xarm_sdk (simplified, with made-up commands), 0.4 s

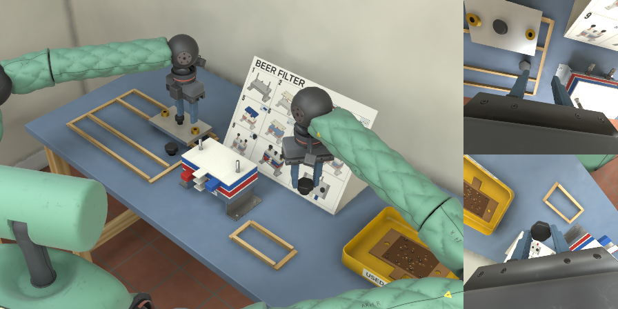R 583 -345 213, 0 0 -100, -45 89 0, 40. L 832 55 149, 0 0 -100, -42 -91 0, 45. Camera -460 -528 1145, 73 26 -63, 32 -95 -1
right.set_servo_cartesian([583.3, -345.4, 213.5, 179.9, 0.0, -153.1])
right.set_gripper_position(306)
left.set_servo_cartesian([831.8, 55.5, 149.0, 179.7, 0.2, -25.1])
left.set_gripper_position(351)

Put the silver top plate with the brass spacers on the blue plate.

right.set_servo_cartesian([583.1, -345.5, 213.6, 179.9, 0.0, -153.1])
right.set_gripper_position(215)
left.set_servo_cartesian([907.3, 108.2, 113.7, 180.0, -0.1, -25.1])
